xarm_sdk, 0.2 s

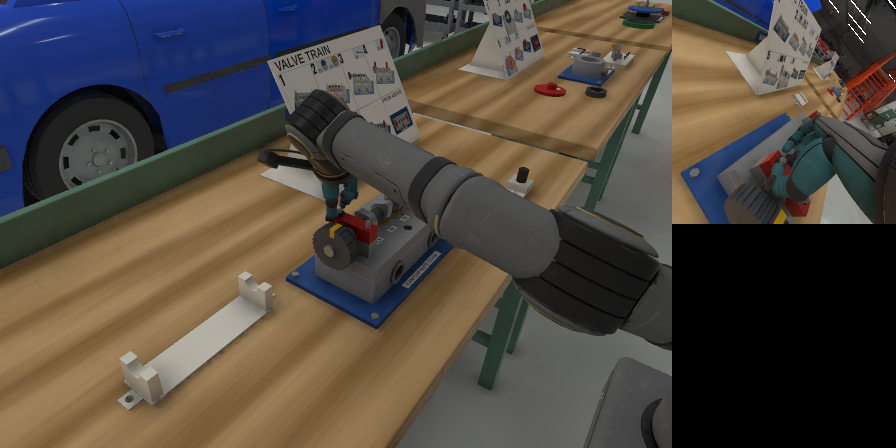R 594 2 979, 1 -1 -100, 23 -97 1, 10, tips 14 23 91, 14 56 92, 5 37 61. Base. Camera 228 527 1388, 48 -68 -56, -80 -59 3
arm.set_servo_cartesian([593.5, 2.4, 978.5, 179.5, -0.2, 13.4])
arm.set_gripper_position(110)
arm.move_thumb(14.3, 23.3, 90.6)
arm.move_index(14.3, 55.8, 92.1)
arm.move_middle(5.5, 36.9, 60.9)
base.move(0.0, 0.0, 0.0)

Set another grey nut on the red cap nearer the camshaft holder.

arm.set_servo_cartesian([593.1, 2.4, 980.3, 179.7, -0.2, 13.1])
arm.set_gripper_position(109)
arm.move_thumb(14.4, 22.8, 90.6)
arm.move_index(14.2, 55.8, 92.0)
arm.move_middle(5.5, 36.3, 61.8)
